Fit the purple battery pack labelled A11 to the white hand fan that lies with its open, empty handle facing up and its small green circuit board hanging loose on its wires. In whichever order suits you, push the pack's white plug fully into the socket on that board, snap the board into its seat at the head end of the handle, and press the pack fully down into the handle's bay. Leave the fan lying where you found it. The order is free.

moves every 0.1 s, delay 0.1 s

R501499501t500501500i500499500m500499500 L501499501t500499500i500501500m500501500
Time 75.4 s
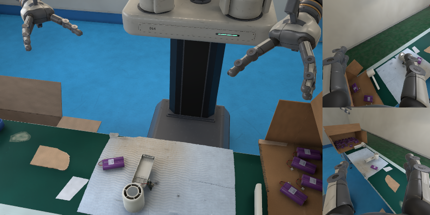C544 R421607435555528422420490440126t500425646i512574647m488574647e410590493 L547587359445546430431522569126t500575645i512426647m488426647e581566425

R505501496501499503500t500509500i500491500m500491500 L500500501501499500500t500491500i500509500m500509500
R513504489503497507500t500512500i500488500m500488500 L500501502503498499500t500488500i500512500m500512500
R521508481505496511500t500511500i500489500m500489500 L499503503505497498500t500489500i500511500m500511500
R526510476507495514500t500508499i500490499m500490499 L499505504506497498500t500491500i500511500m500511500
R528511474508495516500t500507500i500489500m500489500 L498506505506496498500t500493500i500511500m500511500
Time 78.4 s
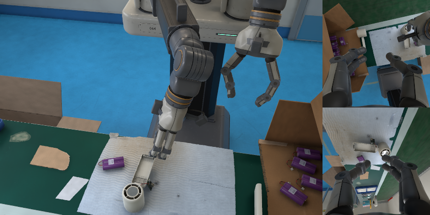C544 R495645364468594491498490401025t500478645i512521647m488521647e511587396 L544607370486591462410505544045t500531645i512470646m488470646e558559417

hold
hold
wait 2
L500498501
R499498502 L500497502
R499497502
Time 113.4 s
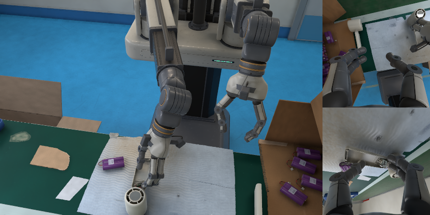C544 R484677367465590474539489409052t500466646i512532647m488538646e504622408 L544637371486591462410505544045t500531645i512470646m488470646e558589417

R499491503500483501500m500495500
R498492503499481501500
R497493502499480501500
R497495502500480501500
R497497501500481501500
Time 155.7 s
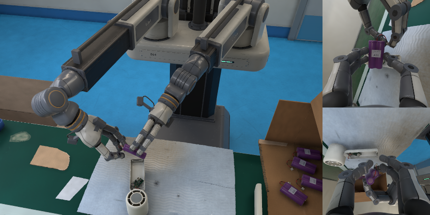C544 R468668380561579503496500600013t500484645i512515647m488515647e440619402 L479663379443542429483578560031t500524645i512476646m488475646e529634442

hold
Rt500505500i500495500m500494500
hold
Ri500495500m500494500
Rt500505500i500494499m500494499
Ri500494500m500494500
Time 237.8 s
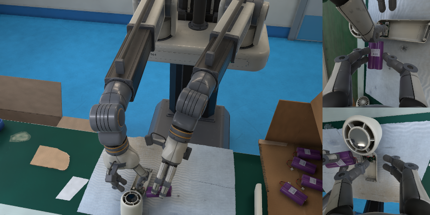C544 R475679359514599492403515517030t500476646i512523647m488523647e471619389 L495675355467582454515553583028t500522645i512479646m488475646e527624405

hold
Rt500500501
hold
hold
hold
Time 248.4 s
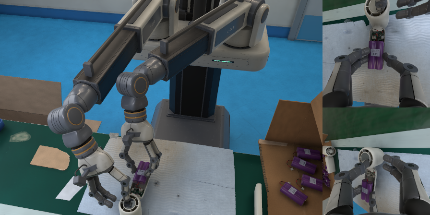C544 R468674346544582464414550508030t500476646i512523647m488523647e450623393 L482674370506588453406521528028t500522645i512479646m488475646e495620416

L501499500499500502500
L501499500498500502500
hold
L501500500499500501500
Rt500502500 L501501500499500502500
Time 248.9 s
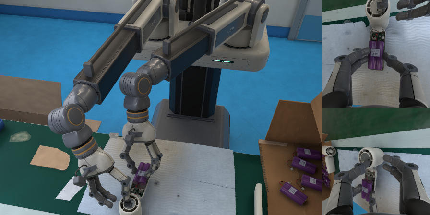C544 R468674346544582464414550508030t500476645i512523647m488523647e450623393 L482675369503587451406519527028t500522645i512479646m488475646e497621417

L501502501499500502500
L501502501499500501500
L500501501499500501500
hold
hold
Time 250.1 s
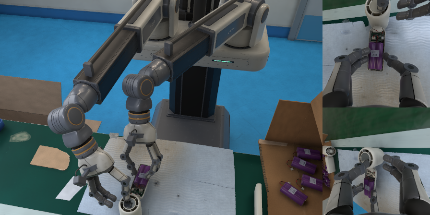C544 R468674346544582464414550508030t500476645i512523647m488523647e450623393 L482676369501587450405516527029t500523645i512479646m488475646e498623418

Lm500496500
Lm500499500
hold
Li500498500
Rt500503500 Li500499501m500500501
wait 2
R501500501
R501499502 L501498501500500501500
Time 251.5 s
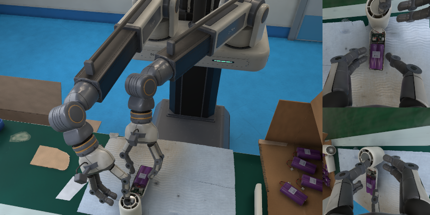C544 R468673348544582464413549508029t500477646i512523647m488523647e450622394 L483676369498587451405513527042t500530645i512471647m488470647e500622418

R501497504 L502497501501500502500
R498493502t500499500 L502498501501500502500
R496489501 L501498501
R497491500 L500498501500500501500
R499495501 L500498501
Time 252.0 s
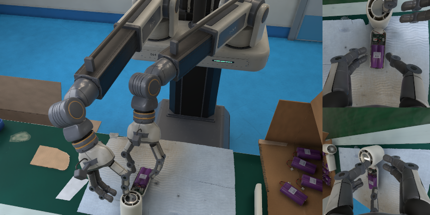C544 R468671349543582464413549508029t500477645i512523647m488523647e450620395 L483676370495588453404509526042t500530645i512471647m488470647e502622418

R500498501
hold
hold
R497493503 L500500501t500492501i500509500m500509500
R493486505 L500502501t500489501i500512500m500513500
R489481507 L500503501500499500500t500488500i500512500
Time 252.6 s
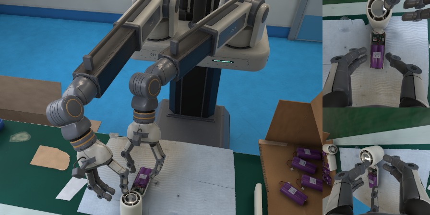C544 R467670350543583464413549508029t500477645i512523647m488523647e449619396 L483676370495588453404509526040t500529645i512472647m488472647e503622418

R487480508 L501504501t500496499i500504499m500504499
R484481511 L501504501t500497500i500503500m500503500
R483484514 L501503501t500495499i500504499m500504499
R483486516 L500502501t500498500i500502500m500502500
R483486517 L500502501499499500500t500495498i500504499m500504499
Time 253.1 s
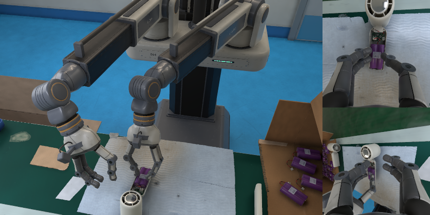C544 R459661354543582464413549508029t500477645i512523647m488523647e443611400 L483678370495588453404509525018t500518646i512483647m488483647e502624418

R484487516 L500501501t500501500i500499500m500499500
R485489514 L501502501500500500500i500499500
R487490512 L501502500t500502501
R489491511 L501502500m500501500
R491493509 L501502500m500502500
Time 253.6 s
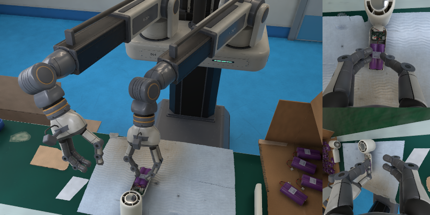C544 R452656361544582464413549508029t500477645i512523647m488523647e436607407 L483679370496588452404509525016t500517645i512484646m488482647e502625418

R494495507 L501502500
R497496504
Lm500503500
hold
hold
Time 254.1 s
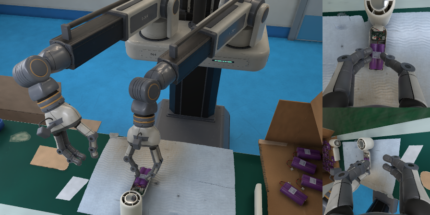C544 R448653365544582464413549508029t500477645i512523647m488523647e433605409 L483679370496588452404509525017t500518645i512484646m488483647e502625418

hold
Lm500503499
Lm500504499
L500503500
L500505500
hold
L501506500m500505499
hold
hold
Lt500500501
Lm500506498
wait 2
L501504501
L501503502m500507499
L501502505m500507498
L501502508
L501502510m500507498
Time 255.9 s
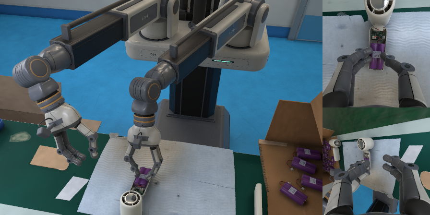C544 R448653365544582464413549508029t500477645i512523647m488523647e433605409 L483680370495588452404509525018t500518646i512484646m488483647e502625419

L501501512m500508498
L501501513
L502501512
L502501510t500498499
L501500507m500506498
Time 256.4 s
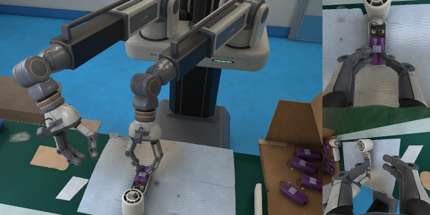C544 R448653365544582464413549508029t500477645i512523647m488523647e433605409 L484680376496588452404509525018t500519647i512484646m488484647e503626423

L500500504t500498499
Lt500498499
Lm500505498
Lm500504498
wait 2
L502486505t500507499i500492500m500494498
L504472508t500518499i500483500m500483499
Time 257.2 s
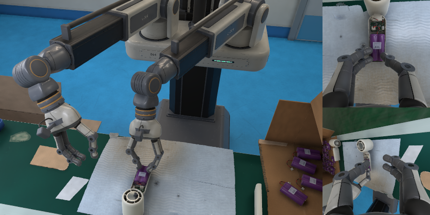C544 R448653365544582464413549508029t500477645i512523647m488523647e433605409 L484680377496588452404509525016t500517646i512484646m488485646e504626425

L513464512t500520500i500482500m500478501
L523465515499500500500t500514500
L531467518498500501500t500506500
L534470519497500501500
L533473518
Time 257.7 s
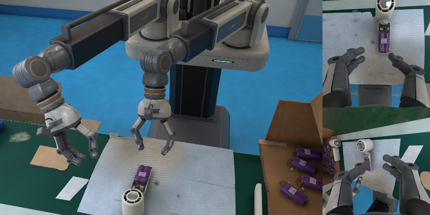C544 R448653365544582464413549508029t500477645i512523647m488523647e433605409 L493664383495587451404508525054t500537645i512465646m488465646e512613432

L529477516498499500500
L523481512
L518486509499500500500
L509491505
hold
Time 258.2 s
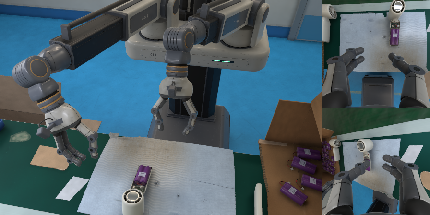C544 R448653365544582464413549508029t500477645i512523647m488523647e433605409 L507653390494585448403508524055t500537645i512465646m488464646e525606441

L500499501
hold
L501499501
hold
hold
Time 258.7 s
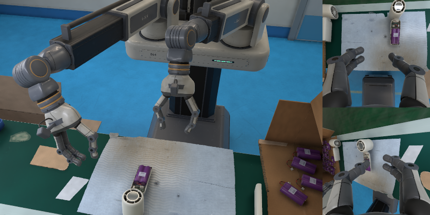C544 R448653365544582464413549508029t500477645i512523647m488523647e433605409 L507653391494585448403509524055t500537645i512465646m488464646e526605442

hold
hold
hold
hold
hold
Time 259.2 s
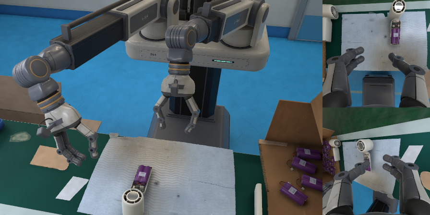C544 R448653365544582464413549508029t500477645i512523647m488523647e433605409 L507653391494585448403509524055t500537645i512465646m488464646e526605442

done
